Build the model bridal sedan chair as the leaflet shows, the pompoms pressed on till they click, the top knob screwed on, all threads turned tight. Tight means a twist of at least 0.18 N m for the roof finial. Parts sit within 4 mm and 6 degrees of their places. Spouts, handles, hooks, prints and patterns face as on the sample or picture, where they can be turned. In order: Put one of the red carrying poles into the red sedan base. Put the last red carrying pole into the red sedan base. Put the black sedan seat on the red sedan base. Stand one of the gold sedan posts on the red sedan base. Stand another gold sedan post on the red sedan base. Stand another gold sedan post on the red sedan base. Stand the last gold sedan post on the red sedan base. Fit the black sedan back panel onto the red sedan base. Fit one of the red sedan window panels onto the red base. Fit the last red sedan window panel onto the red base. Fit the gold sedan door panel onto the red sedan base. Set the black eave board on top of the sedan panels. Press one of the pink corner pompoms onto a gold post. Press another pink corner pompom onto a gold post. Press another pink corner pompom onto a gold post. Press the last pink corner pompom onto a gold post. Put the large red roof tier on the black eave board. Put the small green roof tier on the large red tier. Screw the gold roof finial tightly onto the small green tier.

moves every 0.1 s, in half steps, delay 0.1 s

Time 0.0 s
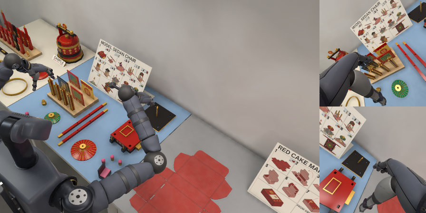C547 R490773500500600500560500580096t515488623i521606624m504606625r487607622l472604602e510759416 L365770537500600500440500420096t515512623i521394624m504394625r487393622l472396602e297775491

hold
R500494500 L500496500
R500482500e500482500 L500482500e500482500
R500466500e500466500 L500466500e500468500
R499454498e500458500 L499454498e498454501
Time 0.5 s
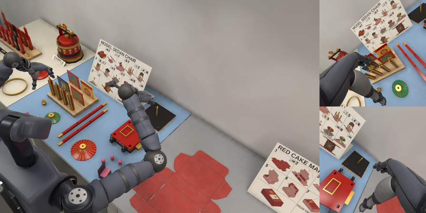C547 R490768500500600500560500580096t515488623i521606624m504606625r487607622l472604602e510755416 L364766537500600500440500420096t515512623i521394624m504394625r487393622l472396602e297771491

R499452498e499458502 L501452498e498452501
R500456500e500456500 L500454500e500454500
R500458500e500456500 L500454500e500456500
R500456500e500456500 L500456500e500456500
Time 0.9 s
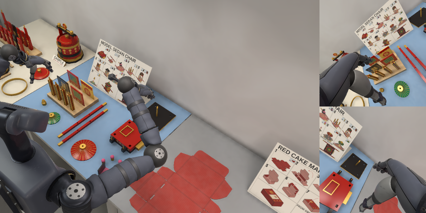C547 R490758500500600500560500580096t515488623i521606624m504606625r487607622l472604602e510746416 L365755537500600500440500420096t515512623i521394624m504394625r487393622l472396602e297760491

R500458500e500458500 L500458500e500458500
R500462500e500460500 L500462500e500462500
R500470500e501468498 L500470500e502472499
Re501480498 Le503488497
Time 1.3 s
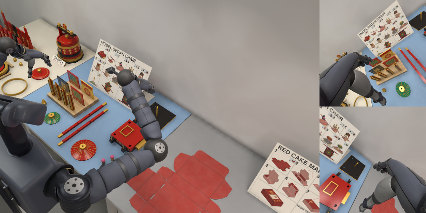C547 R490750500500600500560500580096t515488623i521606624m504606625r487607622l472604602e510737416 L364747537500600500440500420096t515512623i521394624m504394625r487393622l472396602e297752491

hold
R502500499
L500498500
hold
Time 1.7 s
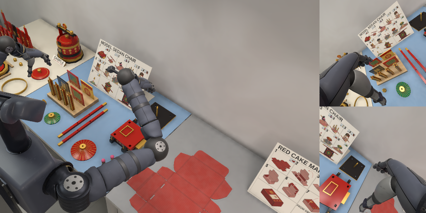C547 R490750500500600500560500580096t515488623i521606624m504606625r487607622l472604602e510736416 L365747537500600500440500420096t515512623i521394624m504394625r487393622l472396602e297752491

R499498498
B500500493
B500500482
B500500475
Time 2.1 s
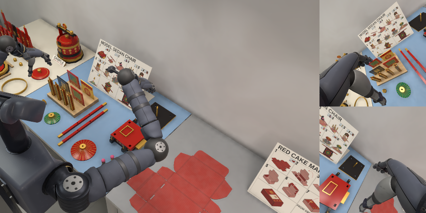C547 R492749498500600500562500579096t515488623i521606624m504606625r487607622l472604602e511736413 L368747538500600500439500421096t515512623i521394624m504394625r487393622l472396602e300752493

B500500482
hold
hold
hold
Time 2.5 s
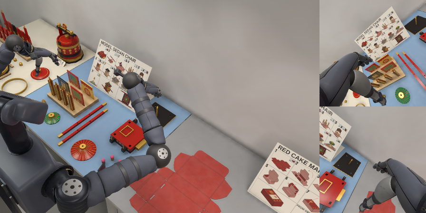C547 R497749494500600500564500577096t515488623i521606624m504606625r487607622l472604602e512736409 L373747538500600500436500423096t515512623i521394624m504394625r487393622l472396602e303752496

hold
hold
hold
hold
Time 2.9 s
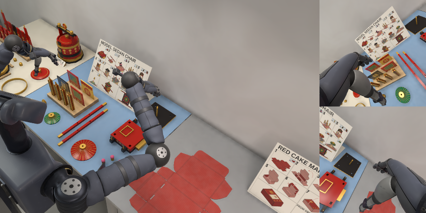C547 R496750494500600500564500577096t515488623i521606624m504606625r487607622l472604602e511736409 L373747538500600500436500423096t515512623i521394624m504394625r487393622l472396602e303752495

hold
hold
hold
Li501500500r500511501l500502501
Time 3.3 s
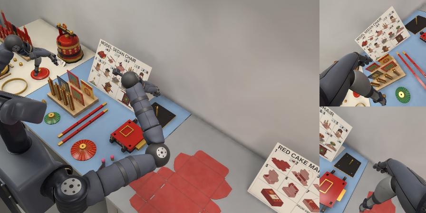C547 R496749494500600500564500577096t515488623i521606624m504606625r487607622l472604602e511736409 L373747538500600500436500423096t515512623i521394624m504394625r487393622l472396602e303752495

Li502500500m501500500r500542494l502524507
Li502500500m502500500r502563467l506554496
Lr503549448l507560467
Ll504536455
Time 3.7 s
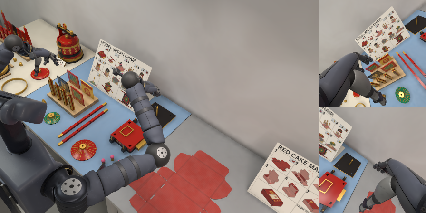C547 R496749494500600500564500577096t515488623i521606624m504606625r487607622l472604602e511736409 L373747538500600500436500423096t515512623i523395624m506394625r489458589l477453595e303752495

Ll501509467
Ll500499488
Lt500499500i500502501m500501500r500499495l501499494
R507500488 L505510496500506500500t500491501i500512501m500509500
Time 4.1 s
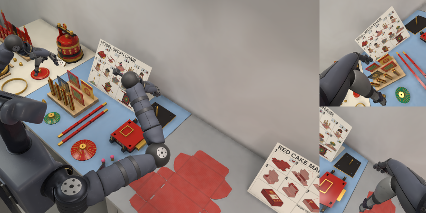C547 R496749494500600500564500577096t515488623i521606624m504606625r487607622l472604602e511736409 L373747538500600500436500423096t515512623i523395624m506394625r490461569l479461562e303752495

R520498469 L513526494500514500500t500488501i500514501m500512500
R535498449 L520542490500524500500t500486501i501511500m500512500
R547498431 L528552488500532500500t500488500i501510500m500512500
R553498423 L531560485500536500500t500488500i500511500m500512500
